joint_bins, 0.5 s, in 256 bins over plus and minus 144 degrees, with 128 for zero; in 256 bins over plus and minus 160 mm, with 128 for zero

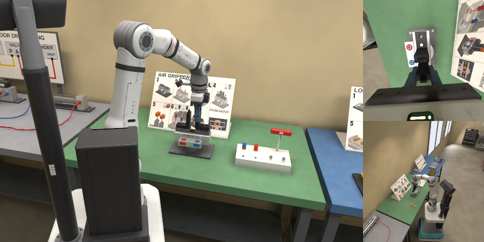R joints 47 8 111 0 61 -114, 356 -319 166, -1 0 -100, 93 -38 0, 30. Torso joints 455. Base. Camera -727 -76 678, 89 -14 -43, -15 -99 2

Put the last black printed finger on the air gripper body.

128 128 128 128 127 128 101 128 128 128 128
